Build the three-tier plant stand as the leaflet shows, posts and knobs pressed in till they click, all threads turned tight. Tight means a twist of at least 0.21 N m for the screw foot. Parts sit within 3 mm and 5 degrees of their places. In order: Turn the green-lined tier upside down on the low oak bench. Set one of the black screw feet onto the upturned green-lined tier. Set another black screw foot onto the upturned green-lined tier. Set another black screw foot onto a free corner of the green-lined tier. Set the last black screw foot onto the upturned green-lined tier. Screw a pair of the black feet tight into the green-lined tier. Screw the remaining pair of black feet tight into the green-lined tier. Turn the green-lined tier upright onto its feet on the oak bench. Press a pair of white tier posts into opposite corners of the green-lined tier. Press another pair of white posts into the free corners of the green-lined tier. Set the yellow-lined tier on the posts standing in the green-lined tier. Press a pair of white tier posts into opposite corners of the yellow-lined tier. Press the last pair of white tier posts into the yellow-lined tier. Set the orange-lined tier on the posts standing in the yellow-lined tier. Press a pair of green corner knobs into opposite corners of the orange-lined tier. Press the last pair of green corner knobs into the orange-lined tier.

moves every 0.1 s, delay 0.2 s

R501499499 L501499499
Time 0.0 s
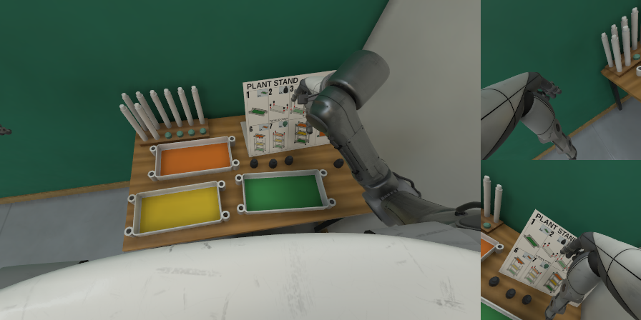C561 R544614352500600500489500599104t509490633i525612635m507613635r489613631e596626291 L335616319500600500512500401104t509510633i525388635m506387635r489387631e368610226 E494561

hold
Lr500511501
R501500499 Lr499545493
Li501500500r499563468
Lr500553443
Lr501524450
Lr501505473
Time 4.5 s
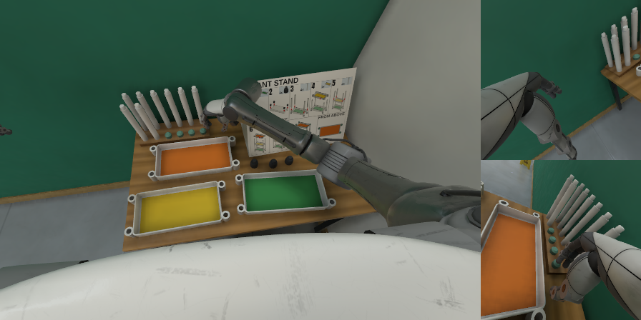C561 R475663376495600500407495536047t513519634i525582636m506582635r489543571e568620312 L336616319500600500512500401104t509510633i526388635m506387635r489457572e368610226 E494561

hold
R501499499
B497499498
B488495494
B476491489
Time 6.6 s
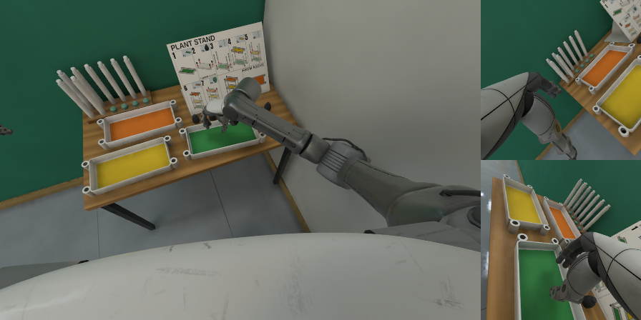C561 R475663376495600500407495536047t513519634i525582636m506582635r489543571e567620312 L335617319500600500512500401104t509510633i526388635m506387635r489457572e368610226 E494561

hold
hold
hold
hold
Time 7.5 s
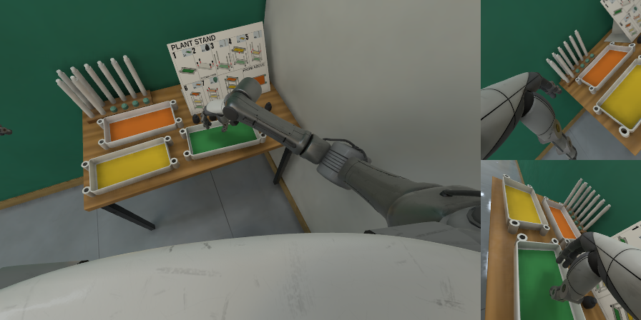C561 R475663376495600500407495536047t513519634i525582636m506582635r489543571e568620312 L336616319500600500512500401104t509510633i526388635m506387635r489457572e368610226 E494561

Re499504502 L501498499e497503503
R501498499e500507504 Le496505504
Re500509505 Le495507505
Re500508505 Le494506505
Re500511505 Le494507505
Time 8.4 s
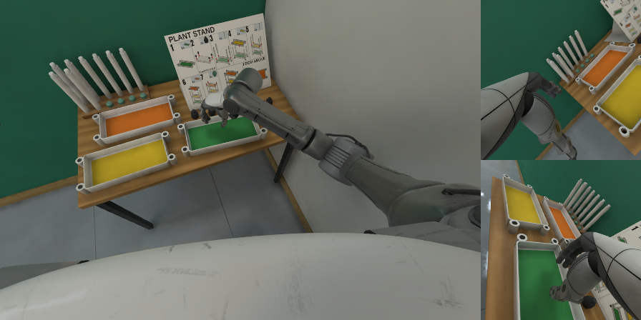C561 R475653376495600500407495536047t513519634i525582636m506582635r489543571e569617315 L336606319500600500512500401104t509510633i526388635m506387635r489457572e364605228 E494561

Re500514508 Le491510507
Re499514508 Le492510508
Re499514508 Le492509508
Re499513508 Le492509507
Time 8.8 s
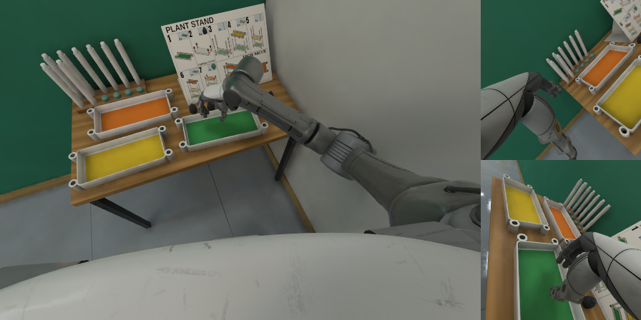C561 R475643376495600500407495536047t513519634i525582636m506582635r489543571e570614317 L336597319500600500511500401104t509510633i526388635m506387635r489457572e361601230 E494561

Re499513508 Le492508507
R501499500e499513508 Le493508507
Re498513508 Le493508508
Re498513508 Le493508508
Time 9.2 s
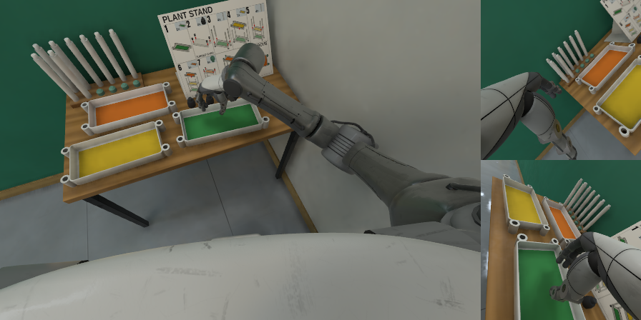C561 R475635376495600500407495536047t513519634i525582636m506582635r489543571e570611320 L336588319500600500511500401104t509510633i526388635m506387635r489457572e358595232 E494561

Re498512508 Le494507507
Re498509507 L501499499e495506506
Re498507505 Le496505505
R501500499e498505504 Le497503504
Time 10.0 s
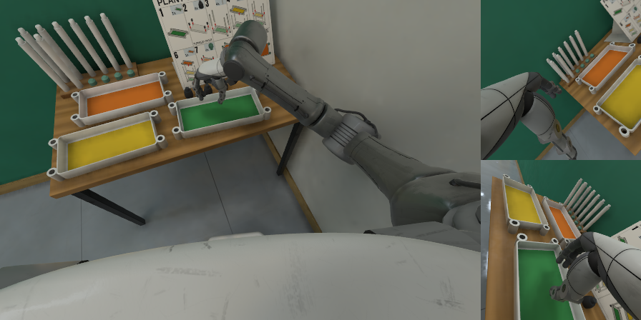C561 R475623376495600500407495536047t513519634i525582636m506582635r489543571e570607324 L336577319500600500512500401104t509510633i526388635m506387635r489457572e354588236 E494561

hold
R492501492502497501500t500502500i500498500m500498500 L502488502500501497500t501496501i500503501m500502500e494486500
R483503484504494502500t501505500i500494500m500494500 L502476504500502492500t501493501i500506501m500506500e487469498
R472505474507490503500t501508500i500491500m500491500 L502461507500503488500t502490500i500509500m500509500e482450496
R465506469509488504500t502510500i500489500m500490500 L503453509500504484500t502490500i500510500m500510500e483441497
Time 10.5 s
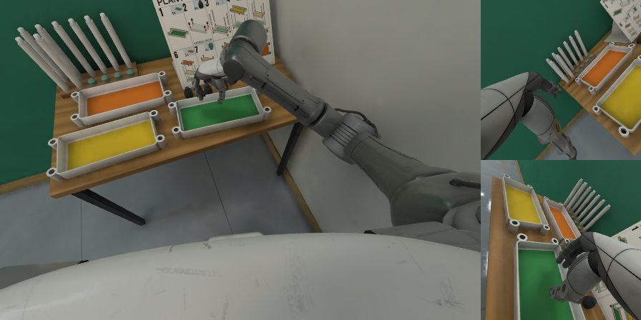C561 R473624374494600502406494533045t514520634i525581636m506581635r489543571e568608323 L336575319503600500511499401103t509508634i526389635m506389635r489457572e352583235 E494561

R460507464510486504500t501509500i500494500m500495500 L504445512501505482500t502490500i500509499m500510500e487441509
R459508464510485504500t500503500i500495500m500495500 L504443513501505481500t502490500i500510500m500511500e492444514
R464509475506483503500t500503500i500498500 L505445513501505480500t502490500i500510500m500511500e495445517
R473509490502481501500t500506499i500495499m500496499r500500499 L508449513501504480500t502489500i500511500m500511500
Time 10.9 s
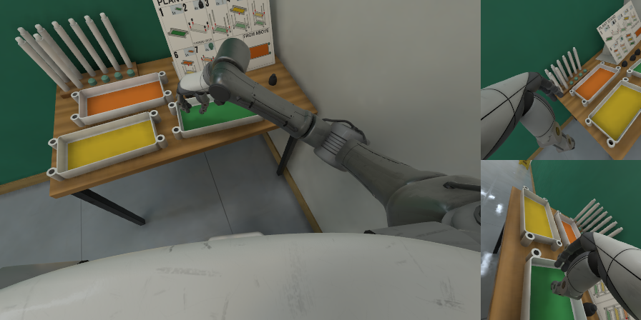C561 R458626362488598512402486515024t515531634i525570636m506571635r489543571e562613320 L338555324525597498504497400077t511495634i526402635m506401635r489457572e347559237 E494561

R482509505497481497500t500499500i500499500m500499500r501500500 L512457514502502479500t502491500i500511500m500511500
R490508516494482495500t500500501r501500500 L516465515503501479500t500495500i500502500m500503500r500500499
R495507520492484495500i500502500r500500501 L520478516503500479500t501481497i499509499m500509498r500500497
R497505519492486496500 L525487517504499480500t500501500i500502500m500502500r501500500
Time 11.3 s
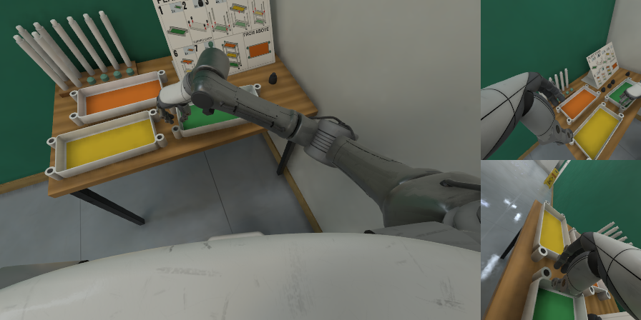C561 R447629359486599510401487489018t516533634i526567635m506568635r490543571e555604326 L342535330552586498498499400051t513483634i526416636m506415635r489457572e347545245 E494561

R498503514494490496500 L530497517504498480500t500498500i500503500m500502500r500500501
R499501509497493497500t500500499 L534505517504497480500t499507501i500498500
R500500504 L537515518504495480500i500499500
R501500501499499500500 L539522518505494480500
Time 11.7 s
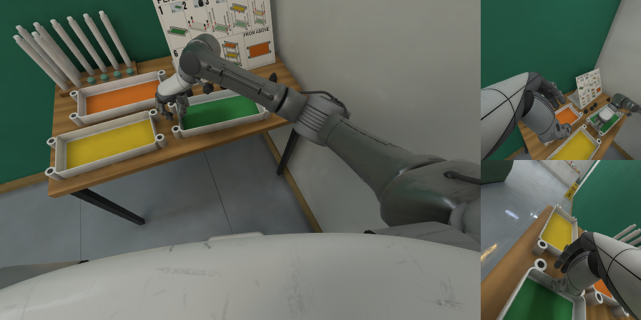C561 R446632365492600499404492473020t516533635i526569635m506568635r489543572e547595332 L353530337574568503500504400043t514478634i525419635m506418635r489457571e347553249 E494561

L542527518505493481500
L543529518505493481500
L544530518505493481500
L543531518505493480500
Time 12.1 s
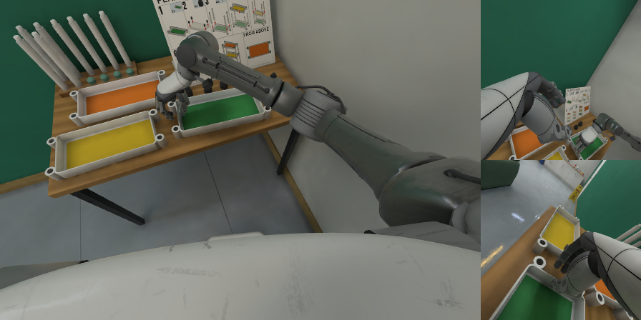C561 R446633366492600497405492471020t516533634i526569635m506568635r489543572e546595332 L370538346588545513510510401046t514480634i525418635m506418635r489457571e351574247 E494561

L544531519505493481500
L544530519505493481500
L544530518505493481500
L544530518505493481500
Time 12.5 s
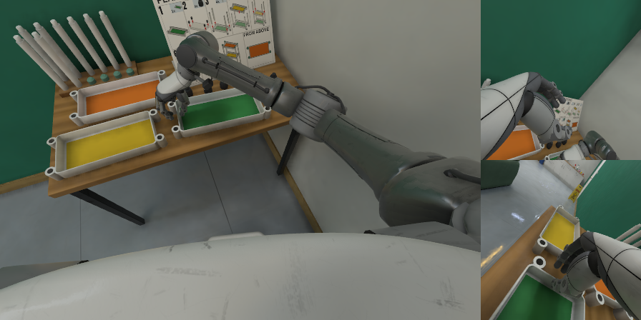C561 R446632366492600497405492471020t516533634i526569635m506568635r489543572e546595332 L387550355595519525522512403046t514480634i525418635m506418635r489457571e359596245 E494561

L541528517505494483500
L537523515504495485500
L528517511503496488500
L520512507502497492500
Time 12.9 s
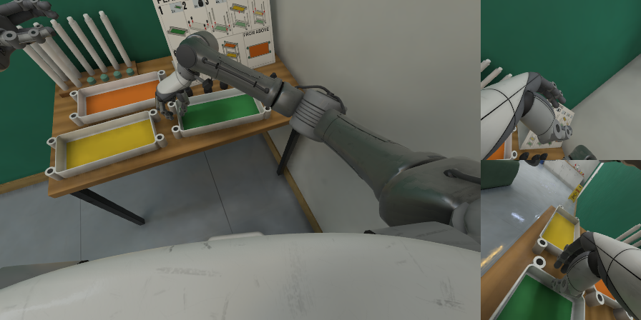C561 R446632366492600497405492471020t516533634i526569635m506568635r489543572e546595332 L404561363594493533534512407046t514480634i525418635m506418635r489457571e373614246 E494561

L511506503501498496500
hold
L501499499
hold
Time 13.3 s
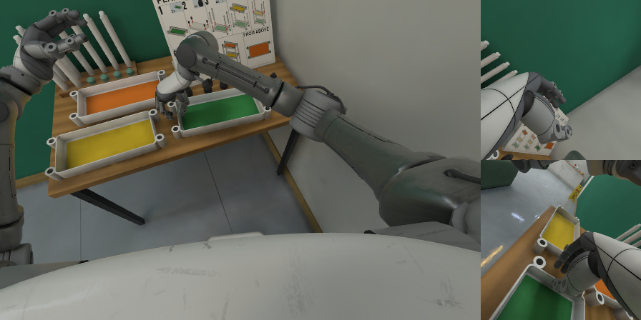C561 R445632366492600497405492471020t516533634i526569635m506568635r489543572e546595332 L410565366591483536539511408046t514480634i525418635m506418635r489457571e379620247 E494561

hold
hold
L501498499
hold
L502498499
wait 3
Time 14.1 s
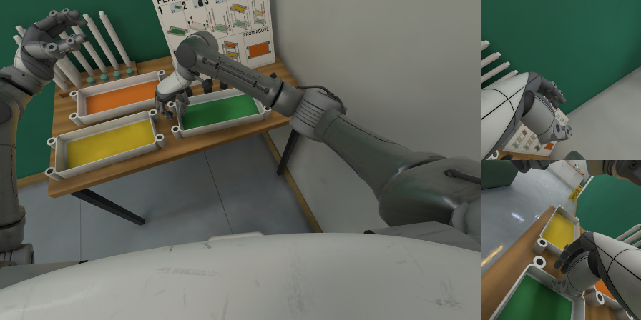C561 R445632366492600497405492471020t516533634i526569635m506568635r489543572e546595332 L411565366591483537539510408046t514480634i525418635m506418635r489457571e379620247 E494561

R501504499
R501509499t500501500i500499500m500498500
R501514499t501504500i500496500m500495500
R501514499
R501512499t501504500i500496500m500495500
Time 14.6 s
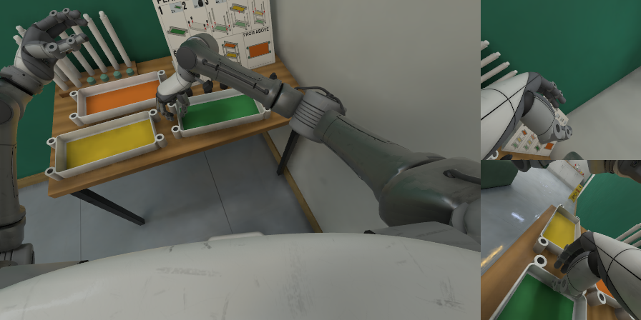C561 R445635366492600497405492471018t516533634i526568635m506567635r489543572e546596331 L411565366591483537539510408046t514480634i525418635m506418635r489457571e379620247 E494561

R501509499t500503500i500496500m500495500
Rt500503500i500496500m500495500
R500501499t500503500i500496500m500495499
Rt500503500i500495500m500495499
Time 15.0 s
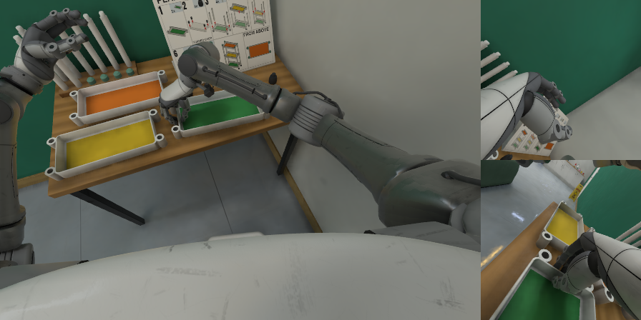C561 R446640366492600497405492471008t516538634i526563635m506561636r489543572e545598330 L411565366591483537539510408046t514480634i525418635m506418635r489457571e379620247 E494561

Rt500503500i500495500m500500499
Rt500499500i500495500m500501500
Rt501515495i498494497m500492496r500500498
R501500500t504532485i496486493m499484492r500500497
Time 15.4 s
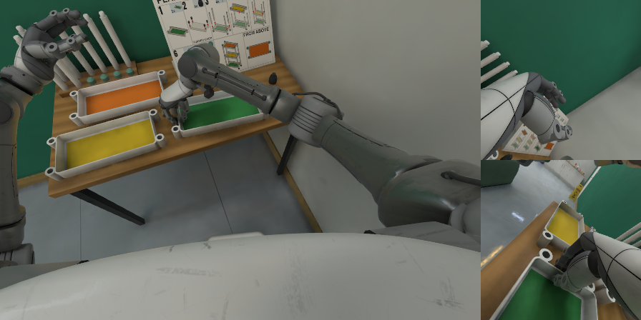C561 R445640366492600497405492471002t517540634i526558636m507558635r489543572e545598330 L411565366591483537539510408046t514480634i525418635m506418635r489457571e379620247 E494561

R501498500t506543474i495480488m498479487r500500497
R501490498499500503500t506541475r500500497
R500479497498500507500t506541476i496479489m496479487r500500497
R499467497497499511500t505540476r500500497
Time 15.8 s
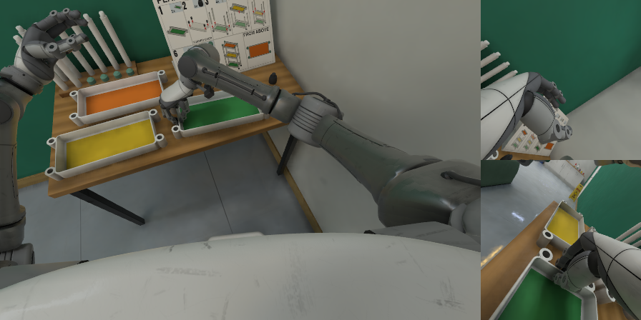C561 R445640366492600497405492471000t517543633i524557635m508557634r489543569e546598330 L411565366591483537539510408046t514480634i525418635m506418635r489457571e379620247 E494561

R498458497496499514500t505540476r500500497
R498452496495499516500t505540476r500501497
R498450495495499518500t505540476r500501497e512496504
R497450495494499518500t505540476r500501497e513492506
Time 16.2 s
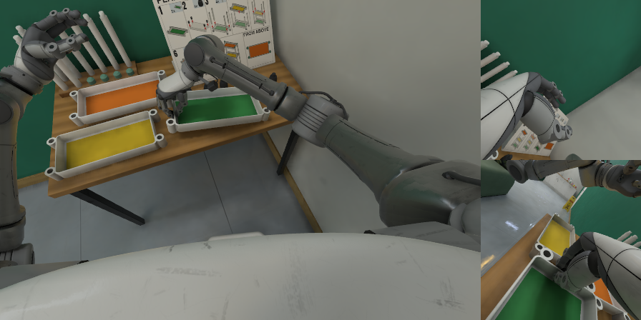C561 R444626365476597493408475470000t517543633i524557635m507557634r489543565e550598330 L411565366592483536539511408046t514480634i525418635m506418635r489457571e379620247 E494561

R497451496494499518500t505540476e509495504
R497454495494499518500t505540476r500501498e502502499
R497456495494499518500t505540476e498506496
R497458495493499518500t505540476r500502499e498504497
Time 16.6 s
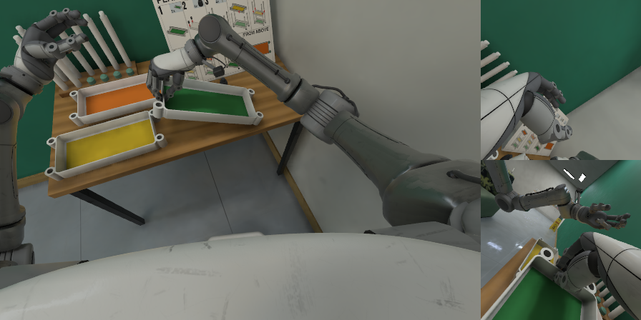C561 R441606363453587485418451472000t517543633i524557635m507556634r489545562e554596331 L411565366591483537539510408046t514480634i525418635m506418635r489457571e379620247 E494561

R496460495493499519500t505540476e501500500
R496463495494499519500t504540476e498501499
R497466495494498518500t504540476e496503498
R496469494493498518500t504540476e494504497
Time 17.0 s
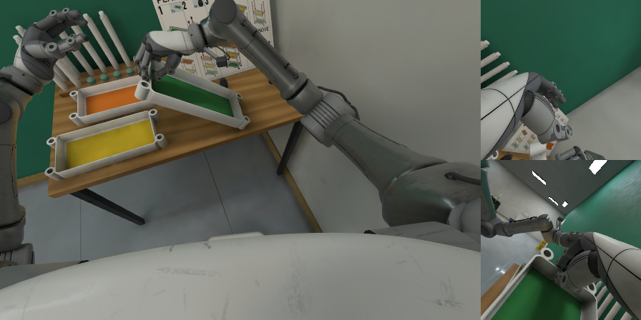C561 R439589360433570477434429477000t517543633i524557635m507556634r489547560e554598331 L411565366591483537539510408046t514480634i525418635m506418635r489457571e379620247 E494561

R496472495493499518500t504540476e490508494
R496475495493499518500t504540476e484513490
R496478495494499518500t504540476e480516487
R495482494494499518500t504540476e477517485
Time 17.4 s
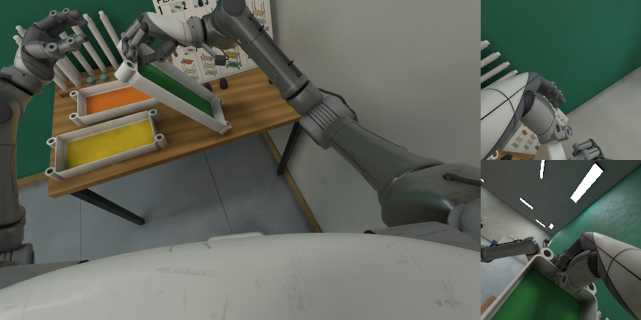C561 R437576359418549470454413483000t517543633i524557635m507556634r489547560e551601328 L411565366591483537539511408046t514480634i525418635m506418635r489457571e379620247 E494561

R495485495493499518500t504540476e475516484
R496489495493499517500t504540476
R497491495495499514500t504540476
R498494496496499511500t504540476
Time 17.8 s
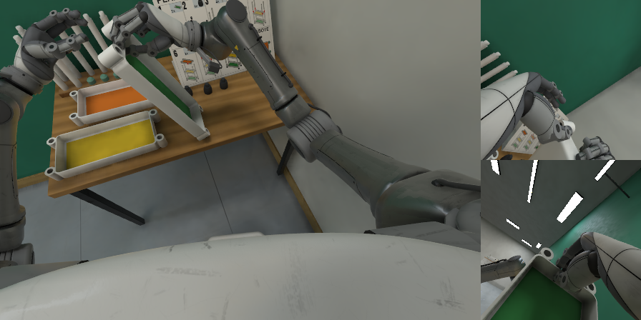C561 R434568357410525465477403491000t517543633i524557635m507556634r489547560e542608322 L411565366591483537539510408046t514480634i525418635m506418635r489457571e379620247 E494561

R498496497497499507500t503540476
R499499498499499504500t503540476
R501500499t503540477
Rt503539477m497479487
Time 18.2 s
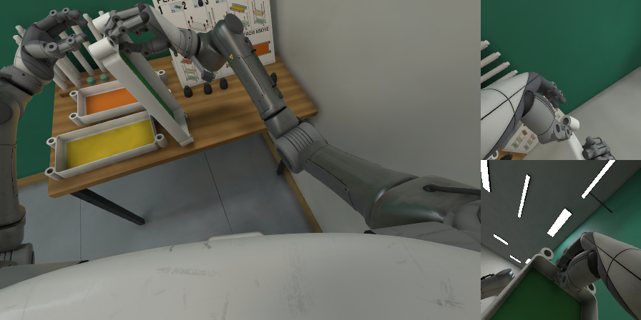C561 R433566355408511463490401496000t517543633i524558635m507556634r489547560e537610318 L411565366591483537539510408046t514480634i525418635m506418635r489457571e379620247 E494561

Rt503539477 L501499499
R501500499t503539477
Rt503539477
Rt503539477 L501499499500500499500
Rt503539477 L503500501498500497500
Rt502539477 L506502503496501495500
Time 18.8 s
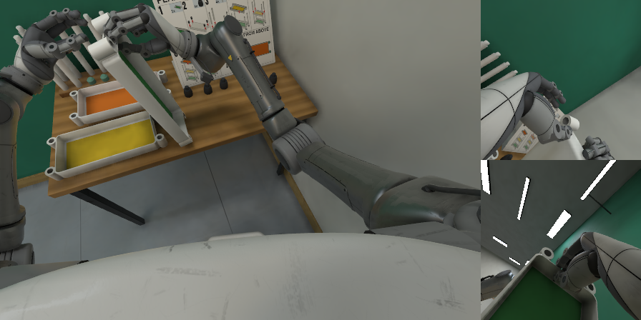C561 R433566356408510463491400496000t518544633i524558635m507556634r489547560e537610318 L411565366591483537539510408046t514480634i525418635m506418635r489457571e379620247 E494561

Rt502539477 L508504505495502494500
Rt502539477 L508504505496502494500
Rt502539477 L510501505497501495500
Rt502539477 L513498505
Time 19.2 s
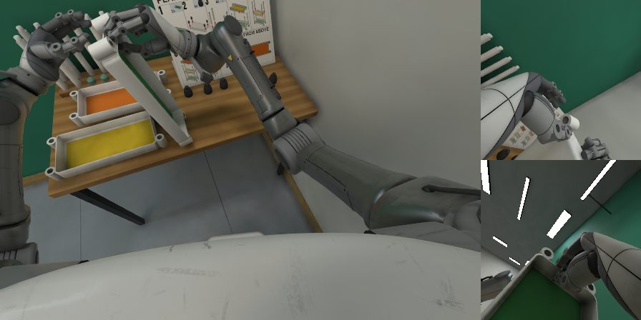C561 R433566356408510463491400496000t518544633i524558635m507556634r489547560e537610318 L412566368591478536537503407046t514480634i525418635m506418635r489457571e381621248 E494561

Rt502539477 L515495504
Rt502539478 L515495504
Rt502539478 L514496504
Rt502539478 L511496503t500499500i500502500m500501500
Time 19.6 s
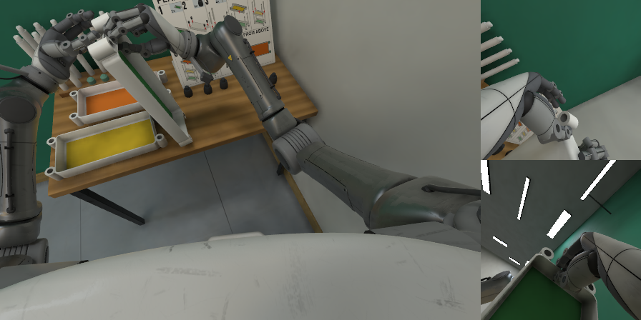C561 R433566356408510463491400496000t518544633i524558635m507556634r489547560e537610318 L417565370590476536537500407046t514480634i525418635m506418635r489457571e384623252 E494561

Rt502539478 L507497501t501495500i500505500m500504500
Rt501539478 L504498499501500500500
Rt501539478 Li500505500m500504500
Rt501539478i496479490 L501499498499500500500t501497500i500505500m500504500
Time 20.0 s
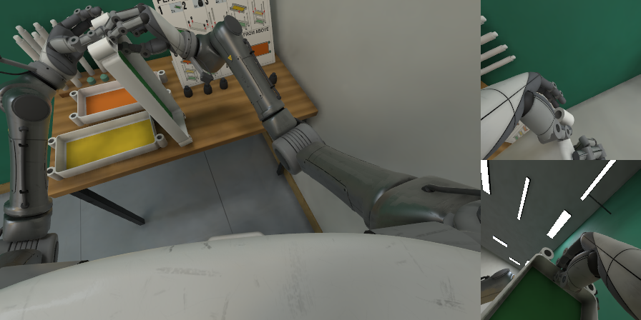C561 R432566356408510463491400496000t518544633i524558635m507556634r489547560e537610318 L421564371590476536537500407041t514477634i525421635m506420635r489457571e386624254 E494561

Rt501539478 L501499498499500500500t500497500i500505500m500504500
Rt501538478 Lt500497500i500505500m500504500
Rt501539478i494481491 L502498500t501497500i500505500m500504500
Rt501539477i494482491 Lt500501500i500505500m500504500
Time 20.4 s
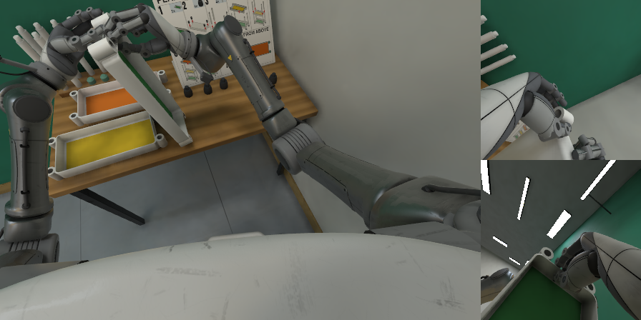C561 R432566356408510463491400496000t518544633i527558635m507556634r489547560e537610318 L421564371590476536537500407032t515474634i525427635m506425635r489457571e386624253 E494561

R501500499500500500500t501538478i494481491 Li500505500m500504500
Rt501538478i497477488m498478486 L501499499i500505500m500504500
Rt501538478i496478489 Li500505500m500504500
Rt501539478i493482492 Li500505500m500504500
